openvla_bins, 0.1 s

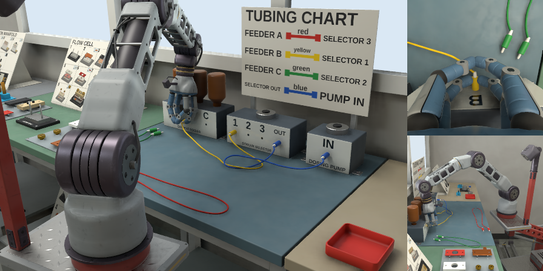R -78 -52 1450, -10 97 20, -75 -21 63, 0, tips 18 -4 145, 18 5 145, -18 10 144, -18 -12 144. Base. Camera 512, -3 -94 -35

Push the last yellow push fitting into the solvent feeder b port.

127 129 126 128 128 128 0 128 128 128 128 128 128 128 128 128 128 129 127 128 128 128
